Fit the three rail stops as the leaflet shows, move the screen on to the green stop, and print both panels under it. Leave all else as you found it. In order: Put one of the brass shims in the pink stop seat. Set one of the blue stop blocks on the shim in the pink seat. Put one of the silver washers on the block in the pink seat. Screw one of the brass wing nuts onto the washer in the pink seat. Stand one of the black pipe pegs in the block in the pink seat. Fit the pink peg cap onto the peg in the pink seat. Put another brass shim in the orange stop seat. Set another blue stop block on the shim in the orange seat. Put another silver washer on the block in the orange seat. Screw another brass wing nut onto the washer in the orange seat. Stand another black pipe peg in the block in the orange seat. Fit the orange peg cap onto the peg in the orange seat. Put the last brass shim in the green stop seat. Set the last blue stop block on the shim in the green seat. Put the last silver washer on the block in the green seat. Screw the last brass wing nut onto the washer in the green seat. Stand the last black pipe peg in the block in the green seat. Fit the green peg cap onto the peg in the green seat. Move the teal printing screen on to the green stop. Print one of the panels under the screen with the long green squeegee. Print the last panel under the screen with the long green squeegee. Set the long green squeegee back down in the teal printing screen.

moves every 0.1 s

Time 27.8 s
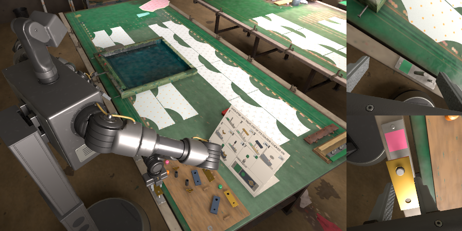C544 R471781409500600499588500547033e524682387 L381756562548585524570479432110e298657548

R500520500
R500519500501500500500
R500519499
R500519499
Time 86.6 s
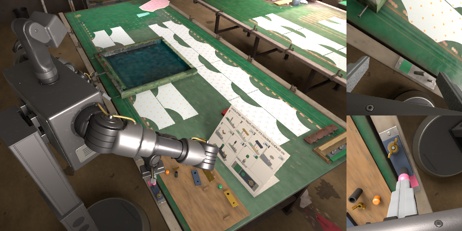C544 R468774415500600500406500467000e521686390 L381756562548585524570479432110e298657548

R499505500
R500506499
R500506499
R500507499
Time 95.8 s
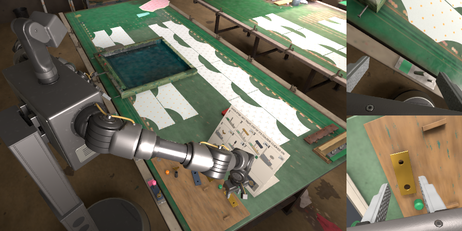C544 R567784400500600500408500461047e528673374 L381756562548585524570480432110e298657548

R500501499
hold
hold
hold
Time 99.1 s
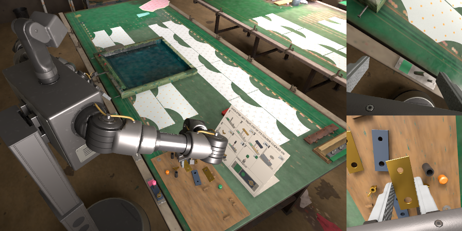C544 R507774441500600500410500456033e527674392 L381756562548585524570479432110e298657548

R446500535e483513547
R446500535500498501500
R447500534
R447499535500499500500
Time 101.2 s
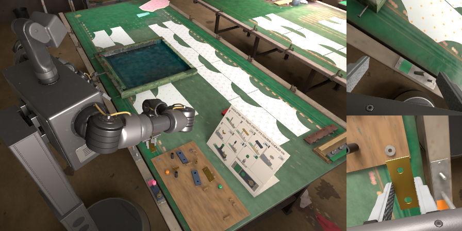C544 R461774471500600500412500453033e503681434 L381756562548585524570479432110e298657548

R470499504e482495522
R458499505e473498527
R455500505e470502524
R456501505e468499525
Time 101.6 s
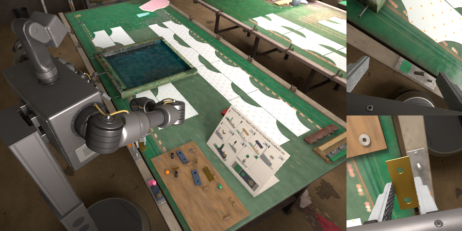C544 R444774474500600500412500453033e494681444 L381756563548585524570479432110e298657548

R464502504e471498522
R478505502e480501513
R491507501
R499506500
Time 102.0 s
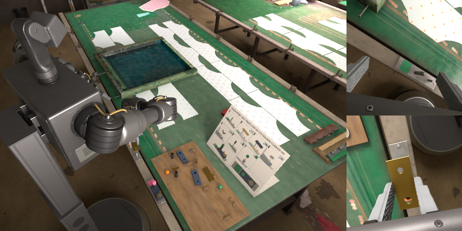C544 R436776475500600500412500453033e485681450 L381756562548585524570479432110e298657548

R500504499
R500503499
R500503500
R500504500
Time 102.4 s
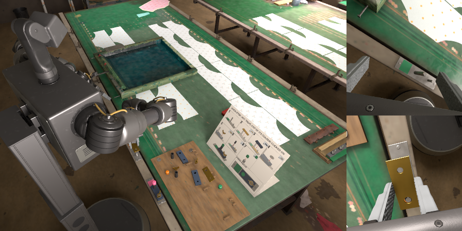C544 R436778475500600500412500453033e485682449 L381756562548585524570479432110e298657548

R500504500
hold
hold
hold
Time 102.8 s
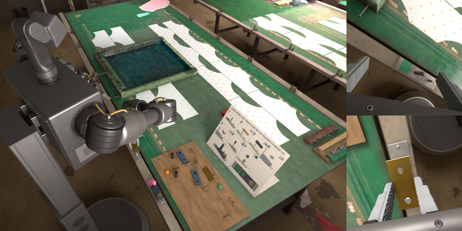C544 R436779475500600500412500453033e485683449 L381756562548585524570479432110e298657548

R501508499
R501516499
R501520499
R501520499
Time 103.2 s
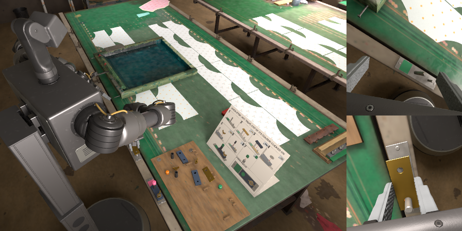C544 R436784475499600500412500453033e483686448 L381756562548585524570479432110e298657548

R501520499
R501520499
R501517499
R501513499
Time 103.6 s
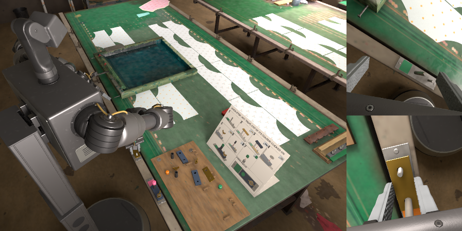C544 R436792475499600500412500453033e481690446 L381756562548585524570479432110e298657548

R501507499
R501503499
hold
hold
R500500500
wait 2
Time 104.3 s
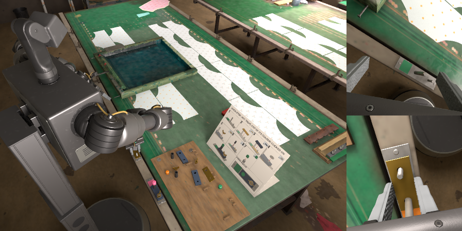C544 R436793475500600500412500453033e480691446 L381756562548585524570479432110e298657548

hold
R500500500500500500512
hold
hold
hold
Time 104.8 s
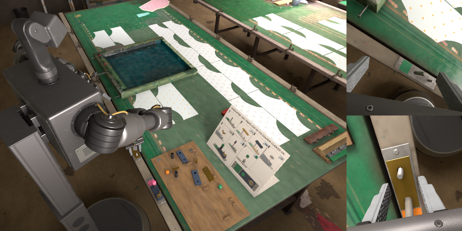C544 R436793475500600500412500453045e480691446 L381756562548585524570479432110e298657548

hold
hold
R500495499
R501482499
R501469500
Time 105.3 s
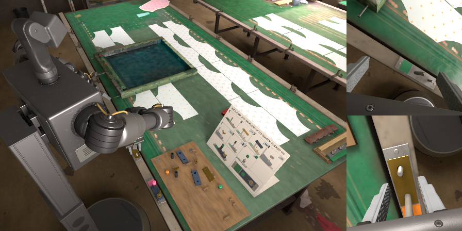C544 R436788475500600500412500453045e481690446 L381756562548585524570479432110e298657548

R501460500
R507460496500500500503
R524465489500502500500e530476495
R540476481500503500500
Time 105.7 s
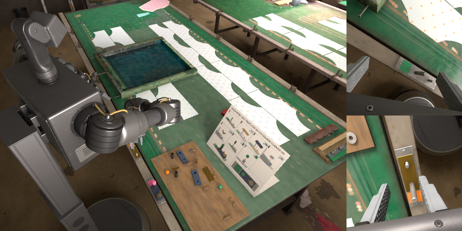C544 R442773472500600500411500454048e489681447 L381757563548585523570479432110e298657548

R554487475500504500500
R558496472500505500500
R561500471499505500500
R560500472499505500500e541488455
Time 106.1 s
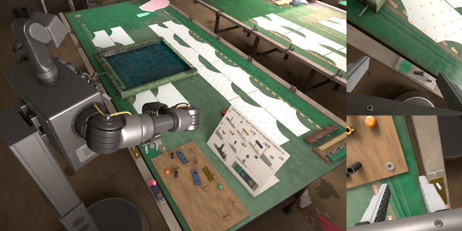C544 R466771460500600500408500460048e508677431 L381756562548585524570479432110e298657548

R560500473500506500500e538486453
R559500473500506500500e534486452
R560501471500506500500e530487450
R560500472500506500500e525487451
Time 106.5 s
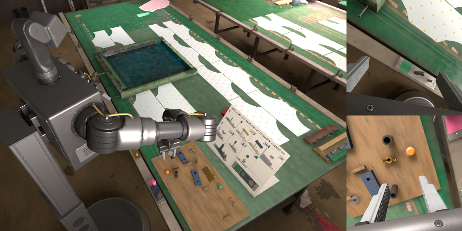C544 R490771449500600500405500468048e522671412 L381756562548585524570479432110e298657548

R560500472500506500500e521486453
R560500472500506500500
R559500472500505500500
R554506475500505499500
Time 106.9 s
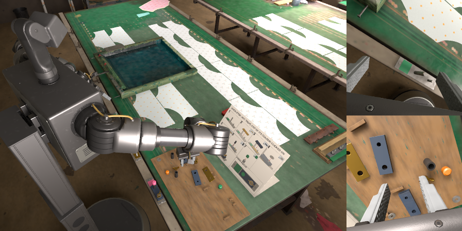C544 R514772437500600500403500475048e530666393 L381756562548585524570479432110e298657548

R544520480500505499500
R529531486
R514530494500502500500e495515502
R504522499e495511505
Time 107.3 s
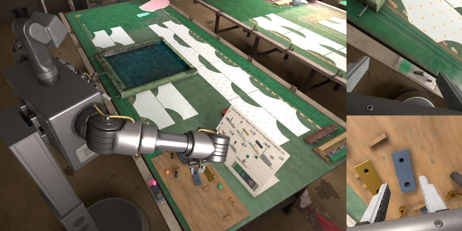C544 R525783432500600500402500480048e529670388 L381756562548585524570480432110e298657548

R500510500
hold
R499500500
hold
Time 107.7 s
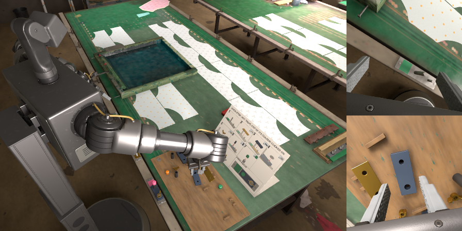C544 R525784432500600500402500480048e528671389 L381756562548585524570479432110e298657548

hold
hold
hold
R499499501
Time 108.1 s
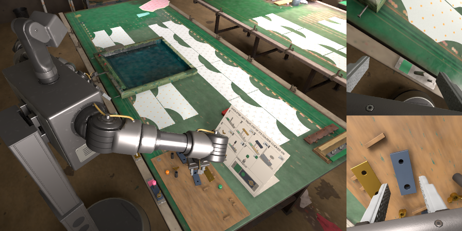C544 R524784433500600500402500480048e528671389 L381756562548585524570479432110e298657548

hold
hold
hold
R501509499
R501518498
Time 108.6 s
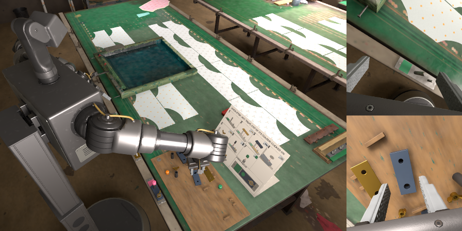C544 R525785433500600500402500480048e528672389 L381756562548585524570479432110e298657548

R500524498
R500524499
R500519500
R500513500
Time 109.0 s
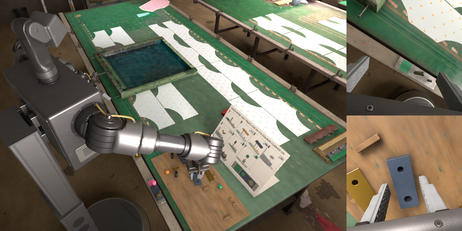C544 R524795432500600500402500480048e525679391 L381756562548585524570479432110e298657548

R500506500
R500502500500500500460
R500500500500500500460
R500500500500500500460
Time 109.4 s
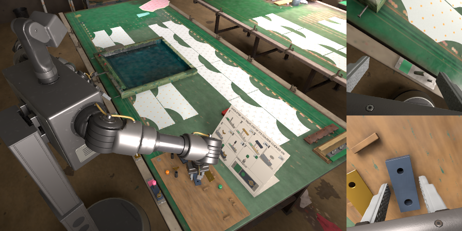C544 R525796432500600500402500480042e524680392 L381756562548585524570479432110e298657548

R500500500500500500460
R500500500500500500490
R500500500500500500490
R500499500500500500490
R500494500
R500486500
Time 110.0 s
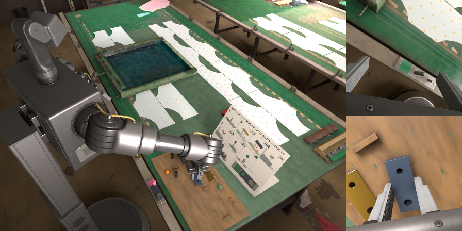C544 R524796432500600500402500480034e524679392 L381756562548585524570479432110e298657548

R500471500e511479492
R498457501e514471490
R486452506500498500500e512470494
R472455513500497500500e508475504
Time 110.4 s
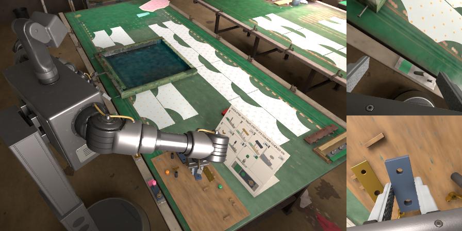C544 R523781433500600500402500479034e529670388 L381756562548585524570480432110e298657548

R457472520500495500500
R446488526500495500500
R441498528499494500500
R441500528500494500500
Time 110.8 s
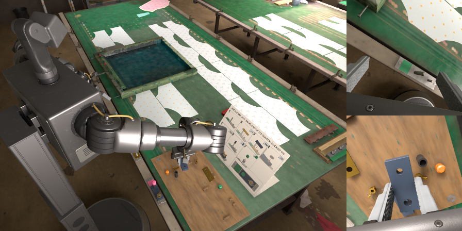C544 R503774443501600500404500472034e527669399 L381756562548585524570479432110e298657548

R441500527500494501500e480512546
R442499526500494501500e477511547
R442499527500494500500e472511549
R441499528500494500500e468513548
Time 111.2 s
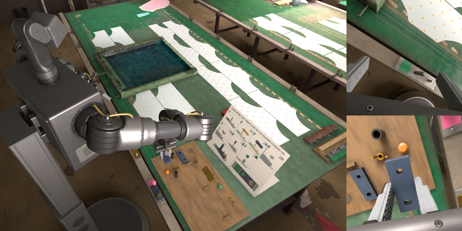C544 R479774454500600500407500464034e518675418 L381756562548585524570480432110e298657548

R441499528500494500500e464512547
R442499527500494500500e461510545
R442499527500495500500e457509543
R443499526500495500500e454508540
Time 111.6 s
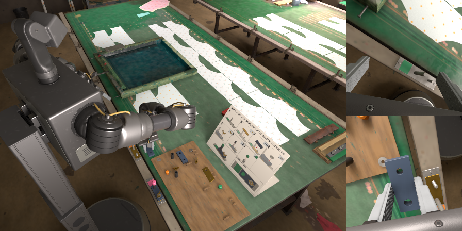C544 R455774466500600500410500457034e502679437 L381756563548585524570479432110e298657548

R449500523500496500500e457507533
R458501519501497500500e464505525
R472503512
R485504506
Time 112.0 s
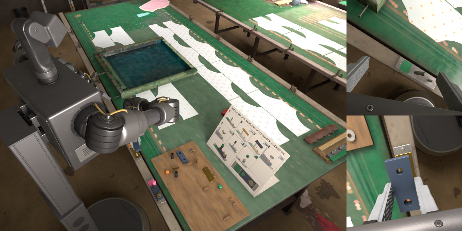C544 R437775474500600500412500453034e487682448 L381757563548585523570479432110e298657548

R495503502
R498501501
hold
R500499500
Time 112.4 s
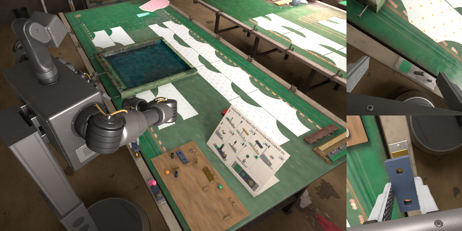C544 R436776475500600500412500453034e485683449 L381756562548585524570480432110e298657548

hold
hold
hold
R501499499
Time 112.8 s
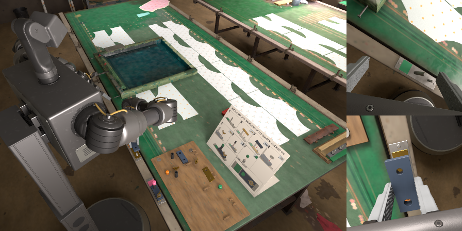C544 R436776475500600500412500453034e485683449 L381756562548585524570479432110e298657548

hold
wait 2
R500500500
R500501500
R500502500
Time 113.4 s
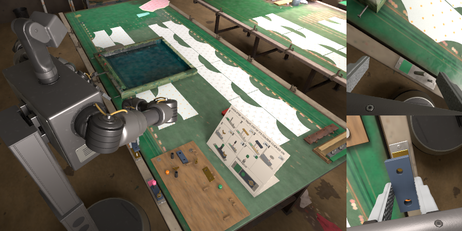C544 R436776475500600500412500453034e485683448 L381756562548585524570479432110e298657548

R500503500
R500504499
R500504499
R500503499499500500500
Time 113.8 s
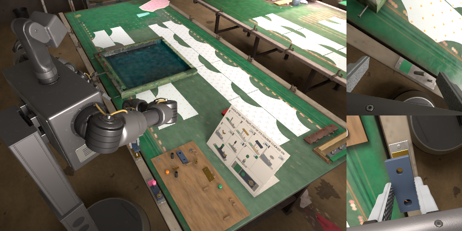C544 R436777475500600501412501453034e485683448 L381756562548585524570479432110e298657548

hold
hold
R500509499
R500516499
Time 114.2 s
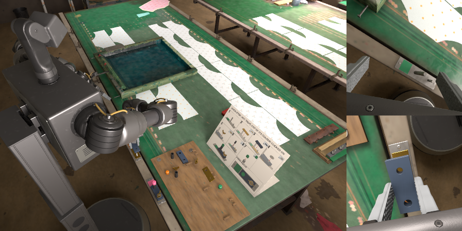C544 R436778475500600500412500453034e485684448 L381756562548585524570479432110e298657548

R501521499
R502521498
R502527498
R502528498
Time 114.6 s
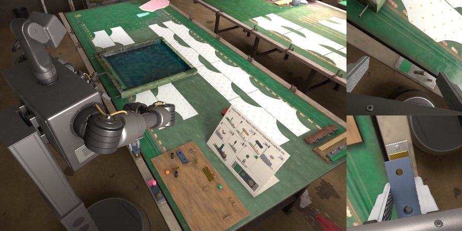C544 R436784475500600501412500453034e483687447 L381756562548585524570479432110e298657548

R502526498
R502522498
R502517497
hold
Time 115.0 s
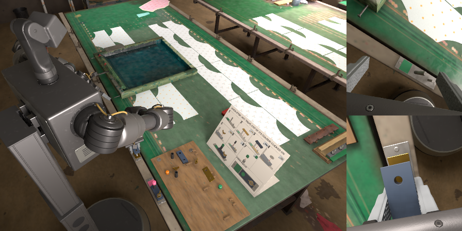C544 R436790475500600501412500453034e481691446 L381756562548585524570479432110e298657548

hold
hold
R501505498500500500500
R501503499
R501501499499500500500
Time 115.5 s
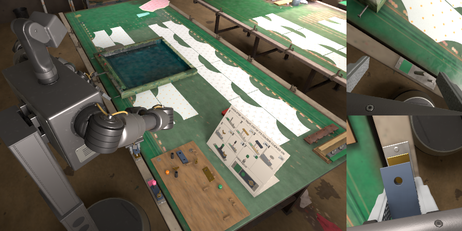C544 R436790475500600501412500453034e481691445 L381756562548585524570479432110e298657548

R501500498498500499500
R502498497495500497500
R503497496492500495500
R503497495490500494500
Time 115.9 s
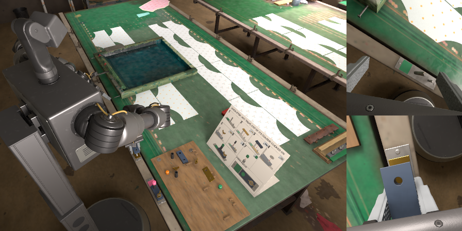C544 R436789474505600493412500452034e477690448 L381756563548585524570479432110e298657548

R503497495489500494500e476494515
R503496495489500495500e475494515
R503496496491500495500
R502496496493500495500
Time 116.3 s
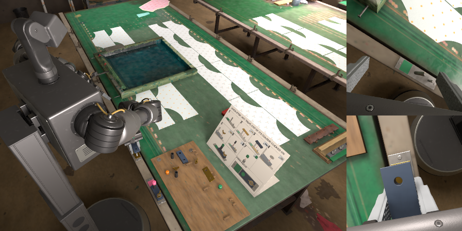C544 R437788473512597478412500452034e468688454 L381756563548585524570479432110e298657548

R502498497494500496500
hold
hold
hold
hold
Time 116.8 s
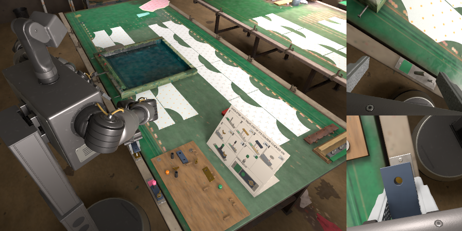C544 R438788472514596474412500452034e463688455 L381756563548585524570479432110e298657548

Re501507496
hold
R500501499e500509494
R501503499e498505498
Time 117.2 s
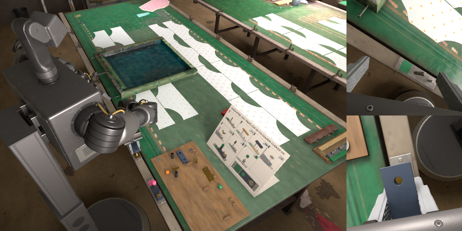C544 R437788472514596474412500452034e463690454 L381756563548585524570479432110e298657548

R501505499
R501505500
R501505499
R501505499
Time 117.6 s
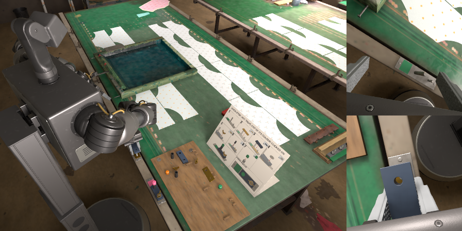C544 R437790472514596474412500452034e462692453 L381757563548585524570479432110e298657548

R501504499
R500505499
R500504500
hold
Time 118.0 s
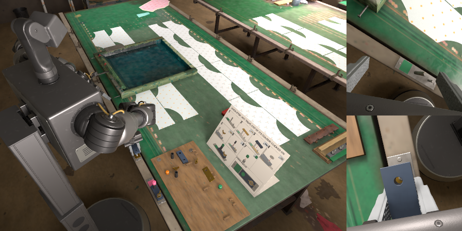C544 R437792472514596474412500452034e461692453 L381756562548585524570479432110e298657548

hold
hold
R500499500
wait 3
R500500500500500500510
R500500500500500500505
